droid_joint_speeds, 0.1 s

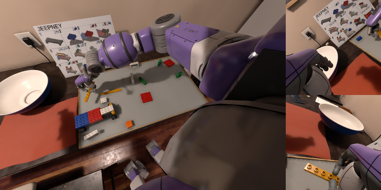R joints 101 30 -99 88 64 -37 32, 548 1 70, -9 10 -99, 77 63 -1, 4, tips 18 33 106, 19 59 108, 6 44 65, -10 42 58. L joints 104 76 -78 106 87 -53 -1, 515 309 222, 0 0 -100, -87 50 0, 96, tips 15 12 123, 21 -106 124, 4 -106 125, -13 -107 122. Torso joints 422. Base. Head -41 61. Camera 139 -43 535, 37 -32 -87, -66 -75 0

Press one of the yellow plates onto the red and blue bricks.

[-0.20, 0.01, 0.22, 0.48, -0.95, -0.60, 1.34, 1.00, 0.000, 0.000, 0.000, 0.000, 0.000, 0.000, 0.000, 0.000, 0.000, 0.000, 0.000, 0.000, 0.00, 0.00, 0.00, 0.00, 0.00, 0.00, 0.00, 0.00, 0.000, 0.000, 0.000, 0.000, 0.000, 0.000, 0.000, 0.000, 0.000, 0.000, 0.000, 0.000, 0.000, 0.000, 0.000, 0.00, 0.00, 0.00]
